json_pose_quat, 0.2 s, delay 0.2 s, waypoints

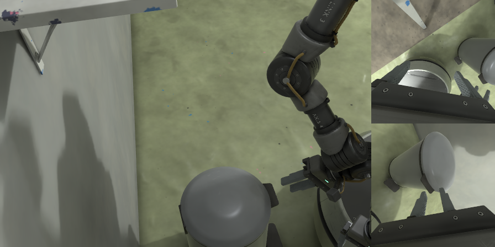R 284 -277 414, 46 -64 -61, 32 -52 79, 32. L 386 -22 506, 0 0 -100, 0 -100 0, 110. Camera 875 -9 1586, -40 -43 -81, -63 77 -9
{"right": {"position": [0.284, -0.277, 0.414], "rotation": [0.416, 0.861, 0.257, 0.141], "gripper": 0.032}, "left": {"position": [0.386, -0.022, 0.506], "rotation": [0.000, -1.000, 0.000, 0.000], "gripper": 0.110}}

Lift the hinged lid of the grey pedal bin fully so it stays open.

{"right": {"position": [0.273, -0.254, 0.402], "rotation": [0.454, 0.832, 0.280, 0.151], "gripper": 0.029}, "left": {"position": [0.386, -0.022, 0.507]}}
